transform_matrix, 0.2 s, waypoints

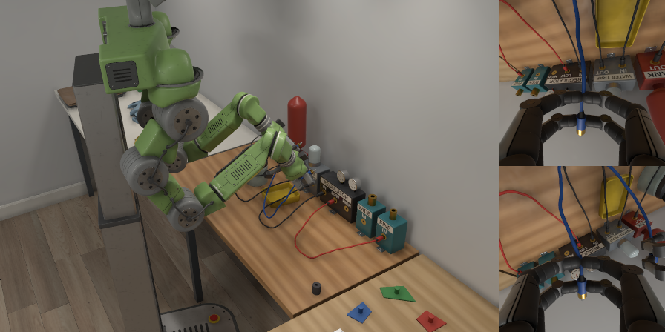R 464 -54 216, 52 37 -77, -5 91 41, 0, tips 19 -8 132, 18 6 131, -18 11 129, -18 -12 129. L 484 105 217, 63 -14 -77, 6 99 -13, 0, tips 19 7 129, 18 -6 130, -18 -12 129, -18 11 128. Base. Camera -23 -1318 1061, 20 84 -51, 96 -26 -5
right matrix: -0.851 -0.049 0.524 0.464 0.175 0.913 0.369 -0.054 -0.496 0.405 -0.768 0.216; gripper: 0.000; thumb: 0.019 -0.008 0.132; index: 0.018 0.006 0.131; middle: -0.018 0.011 0.129; ring: -0.018 -0.012 0.129
left matrix: -0.777 0.059 0.626 0.484 -0.035 0.990 -0.136 0.105 -0.628 -0.128 -0.768 0.217; gripper: 0.000; thumb: 0.019 0.007 0.129; index: 0.018 -0.006 0.130; middle: -0.018 -0.012 0.129; ring: -0.018 0.011 0.128
base: 0.000 0.000 0.000

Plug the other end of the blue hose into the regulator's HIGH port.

right matrix: -0.850 -0.049 0.524 0.464 0.175 0.913 0.369 -0.053 -0.496 0.405 -0.768 0.216; thumb: 0.019 0.016 0.110; index: 0.018 -0.026 0.099; middle: -0.018 -0.020 0.103; ring: -0.018 0.020 0.104
left matrix: -0.777 0.059 0.626 0.484 -0.035 0.990 -0.136 0.106 -0.628 -0.127 -0.767 0.217; thumb: 0.018 -0.013 0.112; index: 0.018 0.025 0.102; middle: -0.018 0.019 0.104; ring: -0.018 -0.018 0.104
